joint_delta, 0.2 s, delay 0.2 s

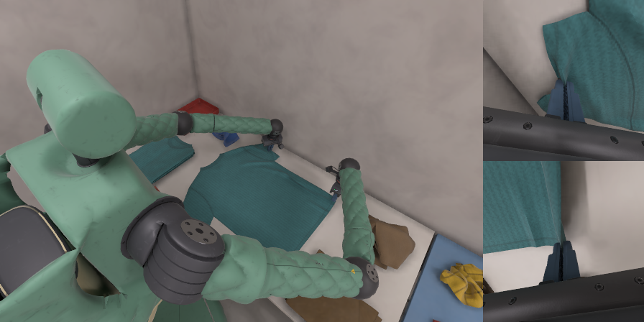R joints 48 36 -56 76 60 -91 -60, 855 -320 60, -10 0 -99, 99 0 -10, 2. L joints 59 19 -76 57 51 -78 -82, 962 154 16, 12 17 -98, -85 53 -1, 3. Torso joints 865. Base. Camera -3 -470 1124, 51 45 -73, 66 -75 0

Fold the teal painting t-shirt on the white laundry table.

R498504501508496506504498 L504505498517491480528497 B500500500
